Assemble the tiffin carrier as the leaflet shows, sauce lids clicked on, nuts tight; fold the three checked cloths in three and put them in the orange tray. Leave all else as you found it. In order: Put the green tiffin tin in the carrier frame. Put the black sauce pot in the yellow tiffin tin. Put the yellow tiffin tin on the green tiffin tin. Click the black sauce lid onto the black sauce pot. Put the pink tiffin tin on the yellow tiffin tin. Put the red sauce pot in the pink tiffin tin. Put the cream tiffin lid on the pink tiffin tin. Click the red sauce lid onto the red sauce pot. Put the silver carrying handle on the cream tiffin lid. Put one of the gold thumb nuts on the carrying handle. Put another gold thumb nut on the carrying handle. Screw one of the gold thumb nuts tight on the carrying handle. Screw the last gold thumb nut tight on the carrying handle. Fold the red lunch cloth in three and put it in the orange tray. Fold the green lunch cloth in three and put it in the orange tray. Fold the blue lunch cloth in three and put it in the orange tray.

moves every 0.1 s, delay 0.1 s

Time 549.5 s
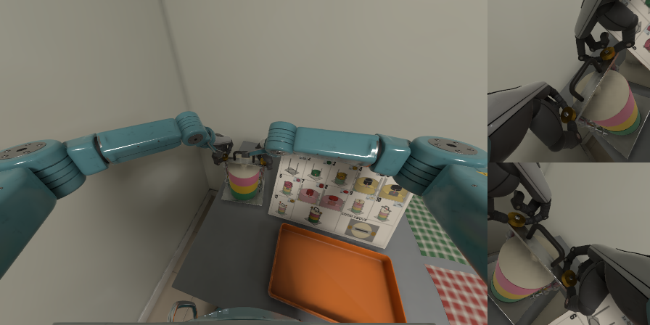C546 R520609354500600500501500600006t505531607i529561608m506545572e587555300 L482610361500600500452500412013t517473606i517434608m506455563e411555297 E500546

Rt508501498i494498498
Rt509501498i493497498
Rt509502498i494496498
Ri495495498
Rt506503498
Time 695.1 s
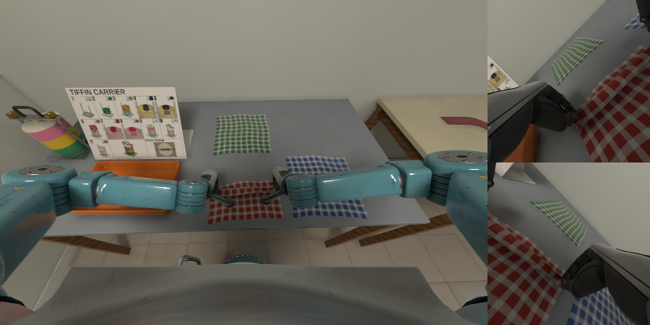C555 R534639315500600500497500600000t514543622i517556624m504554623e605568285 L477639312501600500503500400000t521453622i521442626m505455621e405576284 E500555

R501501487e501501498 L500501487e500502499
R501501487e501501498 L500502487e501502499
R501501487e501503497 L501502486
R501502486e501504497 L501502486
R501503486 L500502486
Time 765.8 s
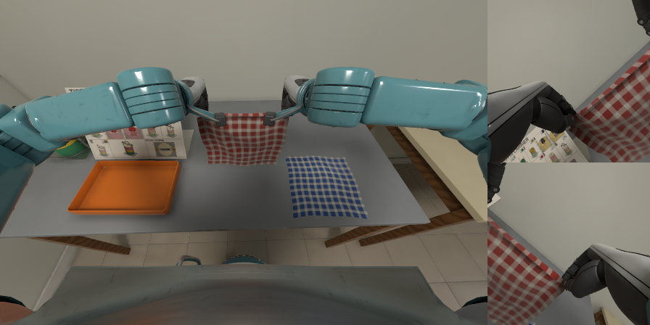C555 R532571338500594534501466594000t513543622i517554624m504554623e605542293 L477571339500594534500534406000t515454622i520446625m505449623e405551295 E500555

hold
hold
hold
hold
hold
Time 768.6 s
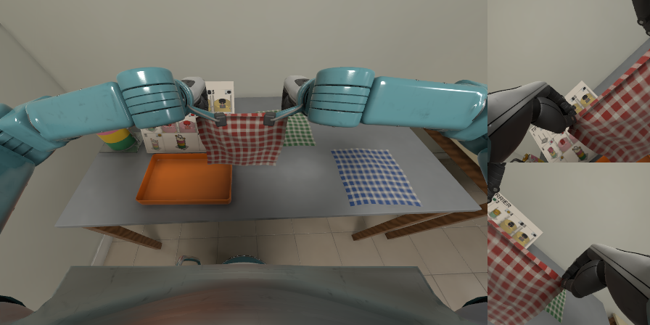C555 R527572339500594534500466594000t513543622i517554624m504553623e601544295 L472573339500594534501534406000t515454622i520446625m505449623e401552295 E500555

B489562498
B489559498
B490554499
B491548500
B492541499
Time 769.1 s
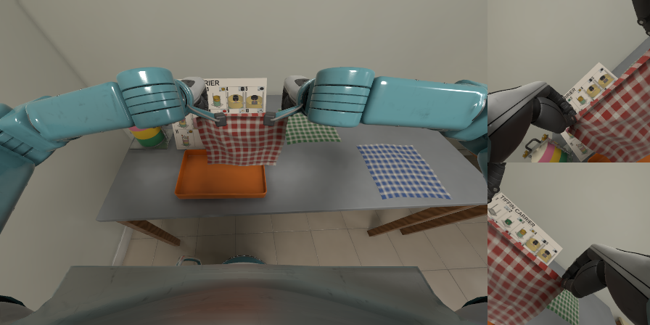C555 R524570334500594534501466594000t513543622i517554624m504553623e597542289 L469571334500594534500534406000t515454622i520446625m505449623e397550290 E500555

B494534499
B496527499
B497518500
B498509500
hold
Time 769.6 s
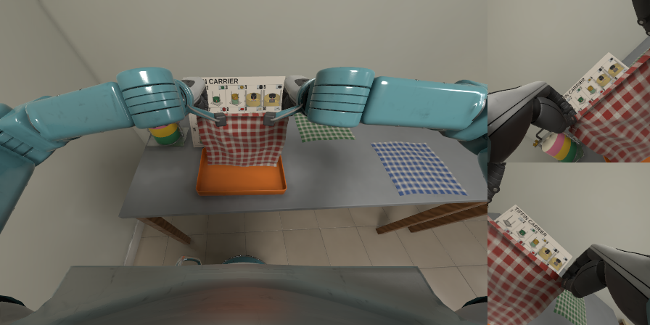C555 R526570336500594534499466594000t513543622i517554624m504553623e600541292 L471570336500594534501534406000t515454622i520446625m505449623e400550291 E500555

hold
hold
hold
hold
hold
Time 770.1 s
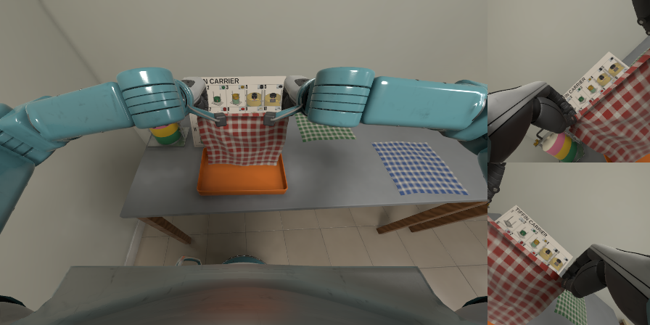C555 R526570336499594534499466594000t513543622i517554624m504553623e600541292 L472570336500594534501534406000t515454622i520446625m505449623e400550291 E500555

hold
hold
hold
hold
R500503500 L500503500
R500506500 L500506500
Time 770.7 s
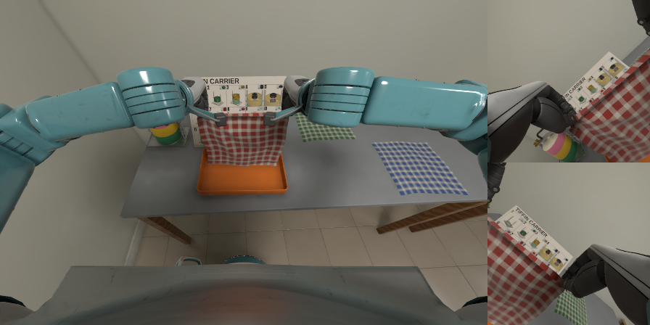C555 R526570336499594534499466594000t513543622i517554624m504553623e600542292 L472570336500594534501534406000t515454622i520446625m505449623e400550291 E500555

R500510501 L500511499
R500514501500499500500 L500514499
R500517501 L500517499500499500500
R500519501 L500519500
R500520501 L500520500
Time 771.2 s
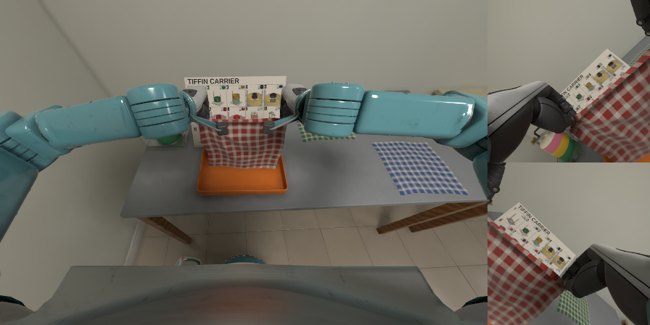C555 R526575336499594534499466594000t513543622i517554624m504554623e600545291 L472576335499594534501534406000t515454622i520446625m505449623e400553290 E500555

R500520502500499500500 L500519501501500500500
R501518506 L500517505501499500500
R501517510e500505499 L500515510
R500513514 L500512515e500501500
R499510517 L499510517
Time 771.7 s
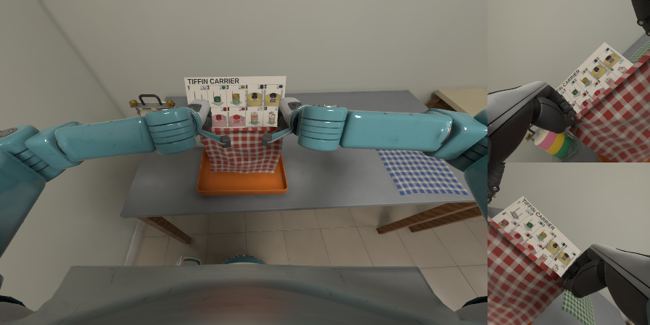C555 R526585339499594534498466594000t513543622i517554624m504554623e601550290 L472586338499594534503534406000t515454622i520446625m505449623e400558288 E500555

R499509518 L499509518
R500510517 L500509517
R500509517 L500509517
R500508518501500500500 L499509518
R500508518 L499509518
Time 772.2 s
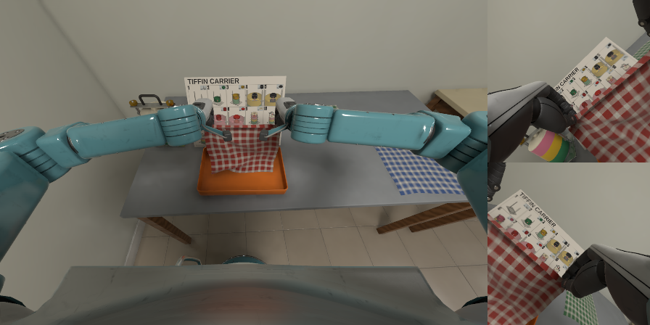C555 R526591348499594534498466594000t513543622i517554624m504554623e599552291 L471591347499594534503534406000t515454622i520446625m505449623e401559289 E500555

R500509518 L500508517
R500510517 L500509517
R500510517e494500503 L500510517
R500510517 L499510517
R499511517 L499511516
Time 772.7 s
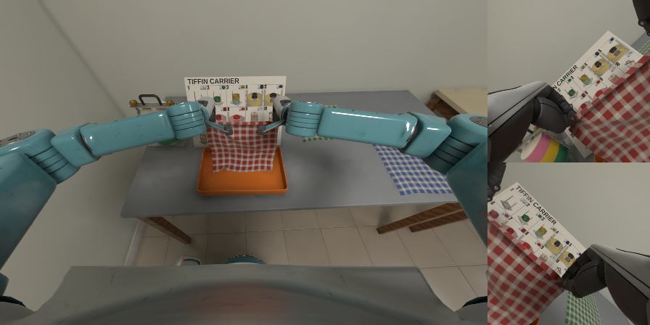C555 R526596358499594534498466594000t513543622i517554624m504553623e595553292 L471596357499594534503534406000t515454622i520446625m505449623e404561289 E500555

R499512516 L500512515e505501503
R500512516 L500512515
R500512516 L500511516
R500512515 L499511516
R500512516 L499512516
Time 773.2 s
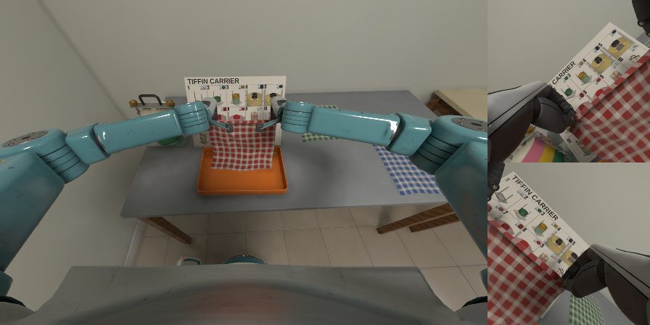C555 R525602367499594534498466594000t513543622i517554624m504553623e591556294 L471602365499594534503534406000t515454622i520446625m505449623e407562291 E500555

R500511516 L499512515
R500510514 L500511514
R500509512 L500509512
R500507509 L500506509
R500505507 L500504506
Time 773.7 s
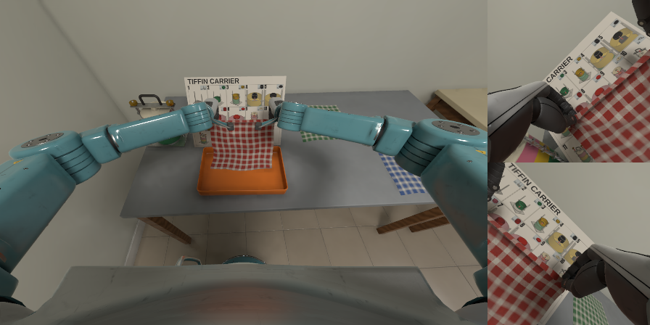C555 R525608374499594534498466594000t513543622i517554624m504553623e587559295 L471608373499594534503534406000t515454622i520446625m505449623e411564292 E500555

L500502503
hold
hold
L500500500
hold
hold
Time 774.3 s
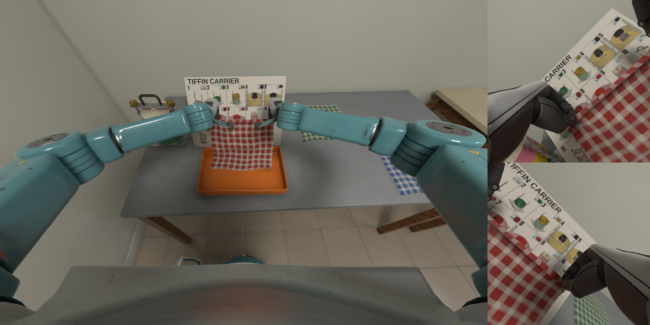C555 R525609375499594534498466594000t513543622i517554624m504553623e587559295 L471609374499594534503534406000t515454622i520446625m505449623e412565292 E500555

R500501498 L500501497
R500502495e502497500 L500502494
R500503491 L500503491
R500503488 L500503488
R501505485 L500505485
R501505483 L500505484e493502496
